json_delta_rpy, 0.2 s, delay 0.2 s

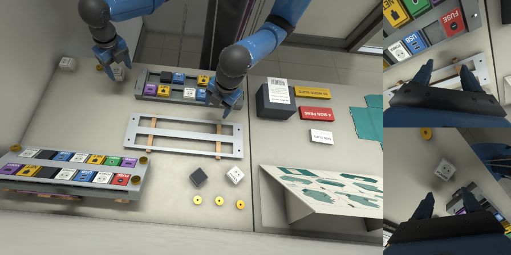R 360 -234 81, 0 1 -100, -96 29 0, 66. L 343 147 81, 0 -1 -100, 27 96 -1, 66. Base. Camera 692 173 644, -39 -12 -91, -42 91 6

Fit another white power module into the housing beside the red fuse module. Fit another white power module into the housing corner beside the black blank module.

{"right": {"position": {"x": 7.5, "y": -58.2, "z": -0.2}, "rotation": {"roll": 0.1, "pitch": 0.0, "yaw": -13.2}}, "left": {"position": {"x": 42.6, "y": 34.0, "z": 0.0}, "rotation": {"roll": 0.2, "pitch": -0.1, "yaw": 19.3}}}
